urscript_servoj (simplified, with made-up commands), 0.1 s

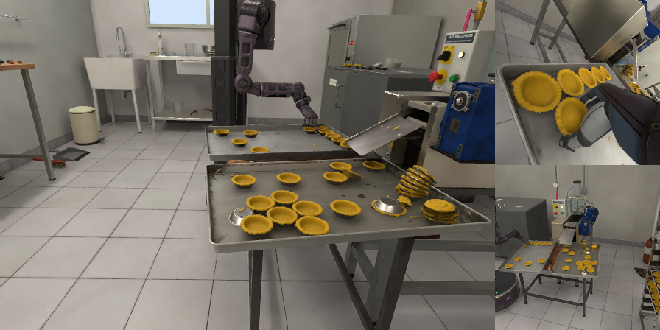R joints -9 9 -17 102 -24 -69 58, 384 -170 21, 0 0 -100, 83 -56 0, 41, tips 13 3 104, 12 75 105, 5 38 54, -8 35 49, -18 34 45. Torso joints 607. Base. Camera 561 -1525 359, -32 87 -37, 94 35 2
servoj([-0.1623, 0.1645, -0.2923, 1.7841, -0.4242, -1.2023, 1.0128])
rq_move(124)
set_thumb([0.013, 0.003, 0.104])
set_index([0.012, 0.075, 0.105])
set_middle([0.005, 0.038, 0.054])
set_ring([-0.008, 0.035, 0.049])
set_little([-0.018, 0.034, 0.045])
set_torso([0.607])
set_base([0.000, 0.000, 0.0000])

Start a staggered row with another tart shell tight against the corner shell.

servoj([-0.1626, 0.1652, -0.2918, 1.7824, -0.4238, -1.2002, 1.0132])
rq_move(170)
set_thumb([0.013, 0.005, 0.104])
set_index([0.012, 0.073, 0.105])
set_ring([-0.008, 0.035, 0.048])
